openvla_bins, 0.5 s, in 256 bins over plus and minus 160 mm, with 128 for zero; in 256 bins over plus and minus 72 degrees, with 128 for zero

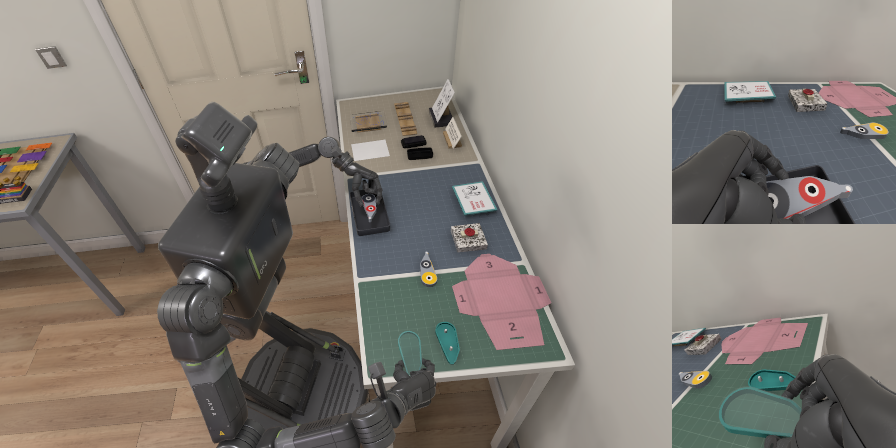R 179 329 1004, 3 -17 98, 99 -11 -5, 21, tips 14 24 125, 14 75 125, 6 45 63, -10 43 56, -22 42 51. L 111 -74 1397, 15 99 8, -99 15 1, 24, tips 15 -20 124, 15 -71 125, 6 -45 64, -10 -43 56, -22 -42 51. Base. Camera 1056, -11 -67 -73

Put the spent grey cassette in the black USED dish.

128 128 128 128 128 128 16 128 128 128 128 128 128 128 128 128 128 128 128 128 128 128 129 136 167 133 127 128 23 128 128 128 128 128 128 128 128 128 128 128 128 128 128 128 128 128 128
